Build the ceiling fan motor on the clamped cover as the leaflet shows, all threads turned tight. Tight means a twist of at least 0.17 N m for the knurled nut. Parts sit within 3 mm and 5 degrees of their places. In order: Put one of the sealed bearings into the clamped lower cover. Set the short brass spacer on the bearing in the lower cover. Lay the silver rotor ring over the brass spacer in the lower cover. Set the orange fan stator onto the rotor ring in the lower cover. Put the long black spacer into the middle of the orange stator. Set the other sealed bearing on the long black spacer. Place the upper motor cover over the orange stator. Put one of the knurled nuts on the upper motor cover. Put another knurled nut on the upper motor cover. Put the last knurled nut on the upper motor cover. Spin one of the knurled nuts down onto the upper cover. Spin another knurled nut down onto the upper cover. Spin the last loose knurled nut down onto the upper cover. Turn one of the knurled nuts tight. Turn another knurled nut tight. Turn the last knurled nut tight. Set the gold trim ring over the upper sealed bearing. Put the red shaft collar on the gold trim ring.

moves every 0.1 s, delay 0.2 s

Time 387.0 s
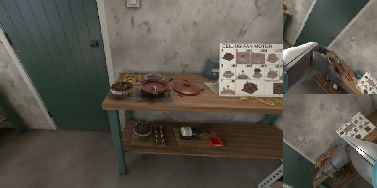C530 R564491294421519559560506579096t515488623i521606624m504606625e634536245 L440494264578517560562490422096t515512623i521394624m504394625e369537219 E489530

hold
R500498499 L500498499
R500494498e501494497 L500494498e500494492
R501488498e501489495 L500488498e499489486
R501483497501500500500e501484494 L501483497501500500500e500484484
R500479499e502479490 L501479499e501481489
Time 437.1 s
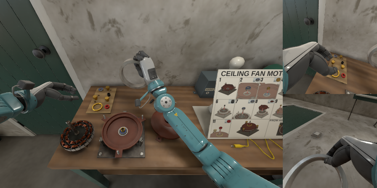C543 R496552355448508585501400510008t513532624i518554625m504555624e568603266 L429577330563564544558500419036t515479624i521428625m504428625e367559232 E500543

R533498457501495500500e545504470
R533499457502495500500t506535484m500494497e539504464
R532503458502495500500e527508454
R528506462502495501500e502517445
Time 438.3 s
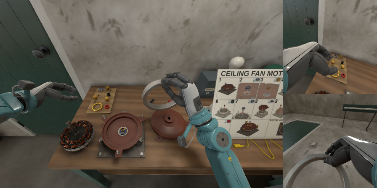C543 R520557324438506578500400507008t515532624i523554624m504556624e576614230 L429577330562564544558500419036t515479624i521428625m504428625e367559232 E500543

R499499499
hold
hold
hold
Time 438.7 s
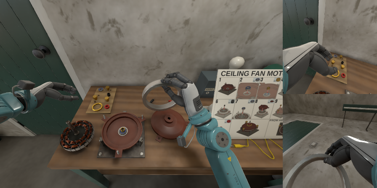C543 R520557323437506578500400507008t515532624i523554624m504556624e576614230 L429577330562564544558500419036t515479624i521428625m504428625e367559232 E500543

R500497499m501495498 L500498500
R500493499e512492504 L500494499e502502500
R500486499501500500500e515484504 L500487499e504502499
R500479498e512477503 L500480498501500500500e506500498
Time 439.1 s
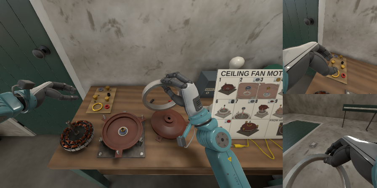C543 R520556324438506578500400507008t515532624i523554624m504556624e579614230 L429576330562564544558500419036t515479624i521428625m504428625e367560233 E500543

R500474498e513473505 L500475499e507497499
R500471499e514471507 L500473499e507494501
R500473499e510473505 L500474500e507491501
R500476499e503476501 L500477500e506490500
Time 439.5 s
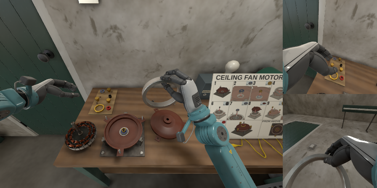C543 R520555327437505578500400507008t515532624i523554624m504556624e584612237 L429575334563564545558500419036t515479624i521428625m504428625e370567237 E500543

R500478499t506536483i496482490e500477500 L500479499e506489500
R500479500e498478499 L500480499e506489499
R500479500e498478499 L500480500e506488499
R500477500e500477500 L499479500e506487500
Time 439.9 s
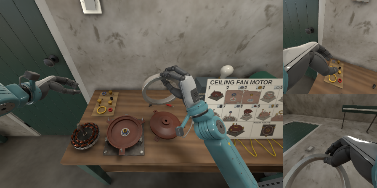C543 R519555331437505578500400507008t515532624i524553624m505556624e584611241 L429574337563564545558500419036t515479624i521428625m504428625e372571241 E500543

R500477499e501477500 L500478500e506487500
R500478499e500477499 L500480500e506487500
R500479500e500477499 L500480500e507487500
R500478500e500476500 L500479500e507487500
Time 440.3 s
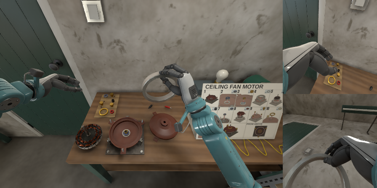C543 R519555335437505578500400507008t515532624i524553624m505556624e584611244 L429575341563564545558500419036t515479624i521428625m504428625e375575244 E500543

R500478500e500477499 L500480500e508488500
R500483500e498478497 L500485500e508490499
R500489500e498484496 L500491500e508495498
R500495500e499493498 Le506501500
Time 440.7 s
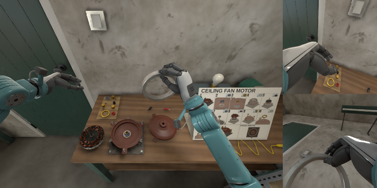C543 R519556338437505578500400507008t516532624i524553624m505556624e584611246 L429576345563564545558500419036t515479624i521428625m504428625e378579247 E500543

Rt507536483i495481490m500496498e500499500
R500498500500500500500 L500500500
hold
hold
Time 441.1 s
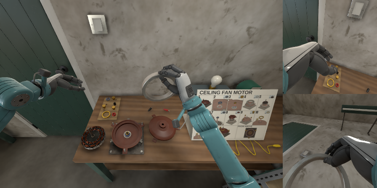C543 R519558339438505578500400507008t516532624i523554624m504556624e583611246 L429578345563564545558500419036t515479624i521428625m504428625e379582247 E500543

hold
Le494491500
Le486478498
Le482470497
